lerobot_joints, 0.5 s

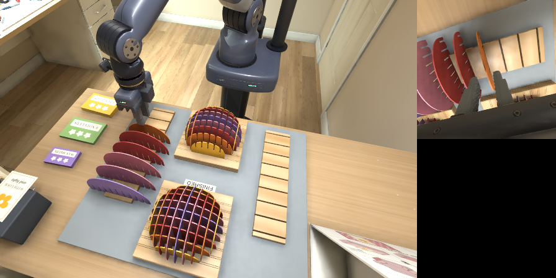R joints 24 40 81 0 58 65, 502 -196 968, 0 0 -100, -100 -1 0, 24. Torso joints 542. Base. Camera 879 85 1441, -59 -14 -80, -25 97 2
{"j1.pos": 24.1, "j2.pos": 40.3, "j3.pos": 81.5, "j4.pos": 0.2, "j5.pos": 58.0, "j6.pos": 65.4, "grip.pos": 22, "t1.pos": 542.1, "forward.pos": 0.0, "left.pos": 0.0, "turn_left.pos": 0.0}

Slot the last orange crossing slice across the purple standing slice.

{"j1.pos": 24.1, "j2.pos": 42.0, "j3.pos": 82.1, "j4.pos": 0.4, "j5.pos": 55.8, "j6.pos": 65.2, "grip.pos": 22, "t1.pos": 542.1, "forward.pos": -0.1, "left.pos": -0.1, "turn_left.pos": 0.0}
